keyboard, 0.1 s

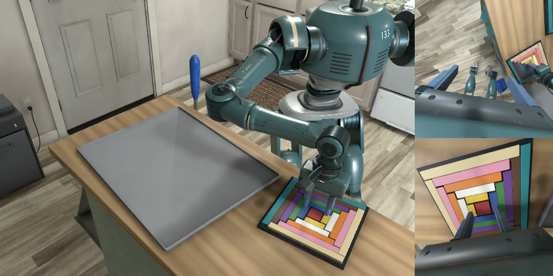R 284 696 651, 0 100 0, -83 0 55, 46. L 597 420 671, 0 100 0, -99 0 -15, 110. Base. Camera 1602, 0 59 81, 100 0 0

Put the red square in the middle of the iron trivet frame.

R> d6 r7 w12 q3 z34
